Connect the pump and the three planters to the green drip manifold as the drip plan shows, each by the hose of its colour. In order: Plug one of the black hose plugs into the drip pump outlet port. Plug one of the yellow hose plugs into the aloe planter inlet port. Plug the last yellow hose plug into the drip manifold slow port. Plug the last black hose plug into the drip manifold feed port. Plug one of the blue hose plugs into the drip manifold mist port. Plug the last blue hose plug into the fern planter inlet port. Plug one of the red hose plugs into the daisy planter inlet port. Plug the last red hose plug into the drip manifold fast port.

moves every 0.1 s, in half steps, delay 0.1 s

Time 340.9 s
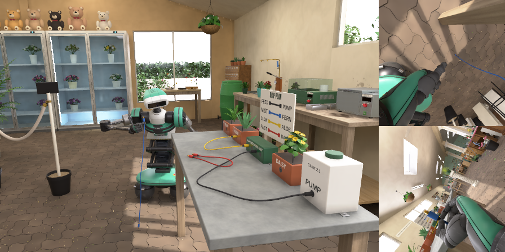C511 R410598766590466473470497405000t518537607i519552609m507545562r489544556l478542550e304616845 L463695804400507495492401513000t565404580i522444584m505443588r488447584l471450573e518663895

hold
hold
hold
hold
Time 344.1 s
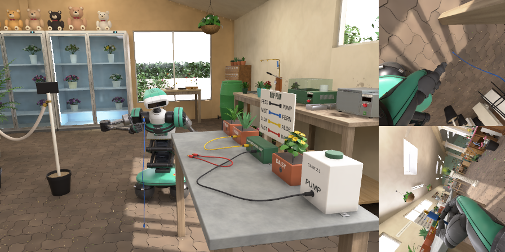C511 R410598766590466473470497405000t518536607i519552609m507545562r489544556l478542550e304616845 L463695804400507495492401513000t565404580i522444584m505443588r488447584l471450573e518663895

hold
hold
hold
hold
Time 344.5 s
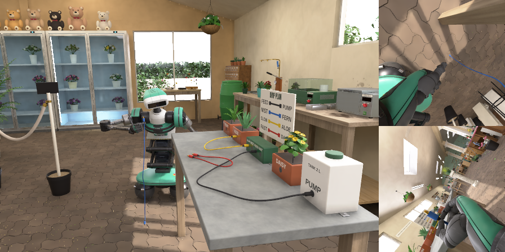C511 R410598766590466473470497405000t518536607i519552609m507545562r489544556l478542550e304616845 L463695804400507495492401513000t565404580i522444584m505443588r488447584l471450573e518663895

hold
hold
hold
hold
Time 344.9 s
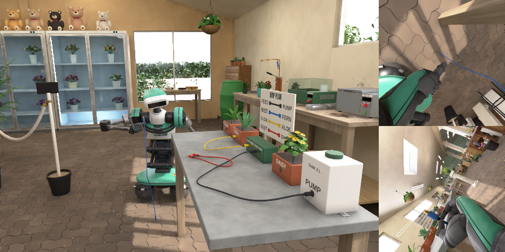C511 R410598766590466473470497405000t518536607i519552609m507545562r489544556l478542550e304616845 L463695804400507495492401513000t565404580i522444584m505443588r488447584l471450573e518663895

hold
hold
hold
hold
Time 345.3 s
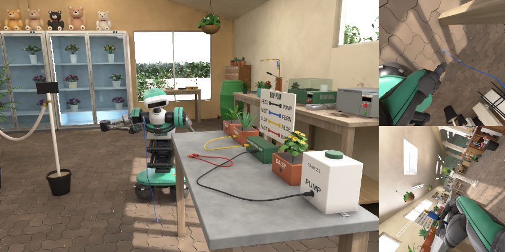C511 R410598766590466473470497405000t518536607i519552609m507545562r489544556l478542550e304616845 L463695804400507495492401513000t565404580i522444584m505443588r488447584l471450573e518663895

hold
hold
hold
hold
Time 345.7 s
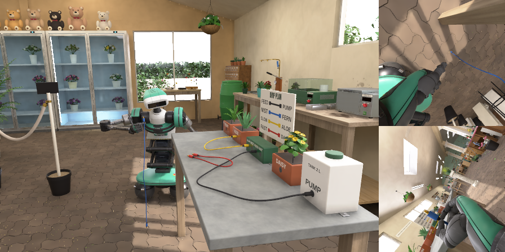C511 R410598766590466473470497405000t518536607i519552609m507545562r489544556l478542550e304616845 L463695804400507495492401513000t565404580i522444584m505443588r488447584l471450573e518663895

hold
hold
hold
hold
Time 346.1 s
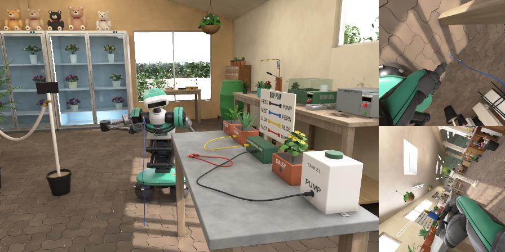C511 R410598766590466473470497405000t518536607i519552609m507545562r489544556l478542550e304616845 L463695804400507495492401513000t565404580i522444584m505443588r488447584l471450573e518663895

hold
hold
hold
hold
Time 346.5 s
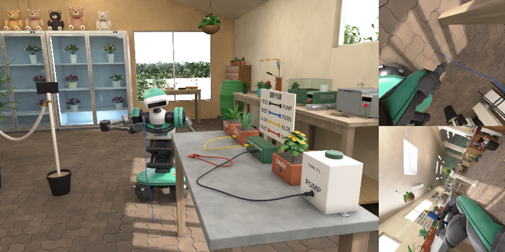C511 R410598766590466473470497405000t518536607i519552609m507545562r489544556l478542550e304616845 L463695804400507495492401513000t565404580i522444584m505443588r488447584l471450573e518663895

hold
hold
hold
hold
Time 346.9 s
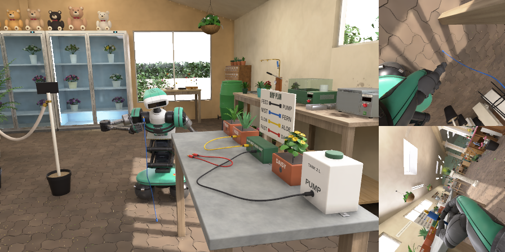C511 R410598766590466473470497405000t518536607i519552609m507545562r489544556l478542550e304616845 L463695804400507495492401513000t565404580i522444584m505443588r488447584l471450573e518663895

hold
hold
hold
hold
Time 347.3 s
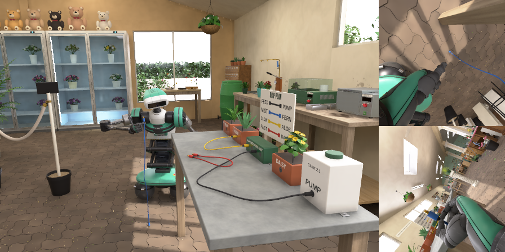C511 R410598766590466473470497405000t518536607i519552609m507545562r489544556l478542550e304616845 L463695804400507495492401513000t565404580i522444584m505443588r488447584l471450573e518663895

hold
R499492503 L500494500e504492500
R499482503e501496508 L500484500498500501500e514478498
R500470504498500501500e505492511 L500474500e520462496
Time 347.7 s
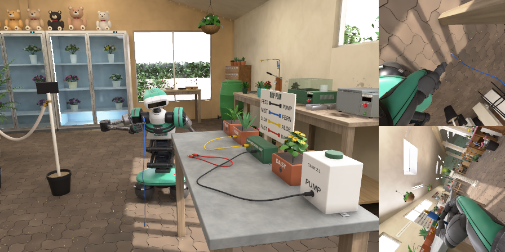C511 R410597766590466473470497405000t518536607i519552609m507545562r489544556l478542550e304615846 L462694804400507495493401513000t565404580i522444584m505443588r488447584l471450573e519661895

R500464504e507484512 L500466500e520452496
R499456503e509470516 L500458500e515444496
R499452503e509464516 L500452500e516438497
R501444502e511460515 L502446499497500499500e518434497
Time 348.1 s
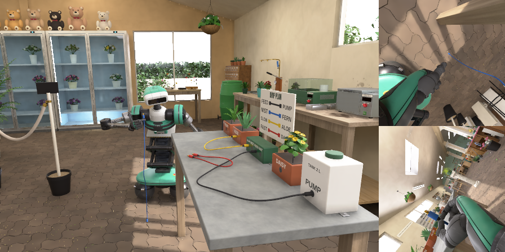C511 R410588766590466473470496405000t518536607i519552609m507545562r489544556l478542550e306610849 L462686804400506495493401514000t565404580i522444584m505443588r488447584l471450573e523650894

R501448502500500500500e510458513 L503448501e516436497
R500452500e511458515 L501454502e510442498
R498458501e511460515 L500458500e504446498
R500456500e511458515 L500454500e505444496
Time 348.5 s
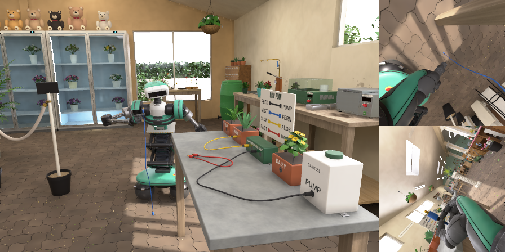C511 R410576767590466474471496404000t518536607i519552609m507545562r489544556l478542550e308601852 L462675803400506495493401515000t565404580i522444584m505443588r488447584l471450573e525638894

R498454501e511456515 L501454502e506442498
R501456502e511458515 L501458502e503446497
R500460500e510460513 L500458500e501448497
R499460498e510460513 L500458500e501448497
